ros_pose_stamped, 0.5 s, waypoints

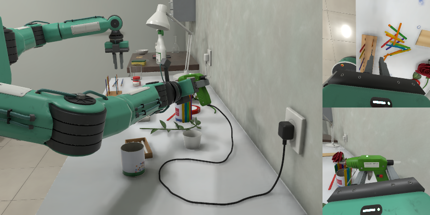R 734 241 182, 68 73 -3, 69 -63 37, 55. L 391 737 166, 1 4 -100, 100 0 1, 17. Base. Camera 636 -801 438, -3 95 -30, 100 2 -4
right_pose: {position: {x: 0.7342, y: 0.2413, z: 0.1821}, orientation: {x: -0.593, y: -0.404, z: -0.679, w: 0.153}}
right_gripper: {position: 0.0553}
left_pose: {position: {x: 0.3913, y: 0.7368, z: 0.1663}, orientation: {x: -0.707, y: -0.707, z: -0.017, w: 0.014}}
left_gripper: {position: 0.0174}
base: {forward: 0.0000, left: 0.0000, turn_left: 0.000}

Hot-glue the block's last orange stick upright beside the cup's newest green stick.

right_pose: {position: {x: 0.7346, y: 0.2412, z: 0.1820}, orientation: {x: -0.593, y: -0.404, z: -0.679, w: 0.153}}
left_pose: {position: {x: 0.3735, y: 0.7592, z: 0.1389}, orientation: {x: -0.692, y: -0.722, z: -0.018, w: 0.018}}
base: {forward: 0.0000, left: -0.0001, turn_left: 0.000}
